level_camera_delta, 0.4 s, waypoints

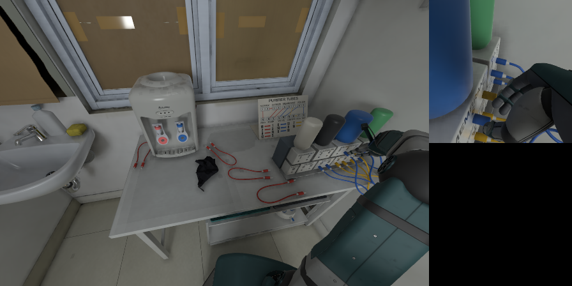R 677 495 485, -13 86 50, 99 11 8, 23, tips 15 28 124, 21 66 125, 4 66 126. Base. Camera 1397, 0 66 75, 100 0 0

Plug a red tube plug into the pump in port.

R495433440500507500505t500498500i501502501m500503500 B500500500
